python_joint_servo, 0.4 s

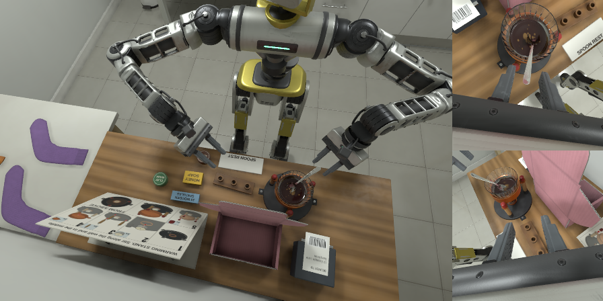R joints 69 65 -67 119 -78 48 -22, 438 -120 249, 29 73 -61, 93 -37 0, 42. L joints 53 69 -47 132 -99 77 10, 388 199 207, 31 -34 -89, -73 -68 0, 38. Torso joints 452. Base. Camera 675 0 889, -38 -14 -91, -21 98 -6
right.servo_j([1.201, 1.139, -1.167, 2.079, -1.363, 0.833, -0.390])
right.gripper.move(0.042)
left.servo_j([0.924, 1.196, -0.819, 2.297, -1.735, 1.351, 0.180])
left.gripper.move(0.038)
torso.move(0.452)
base.move(0.000, 0.000, 0.000)

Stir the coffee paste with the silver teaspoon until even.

right.servo_j([1.200, 1.139, -1.168, 2.078, -1.364, 0.834, -0.390])
left.servo_j([0.900, 1.189, -0.839, 2.299, -1.774, 1.337, 0.185])
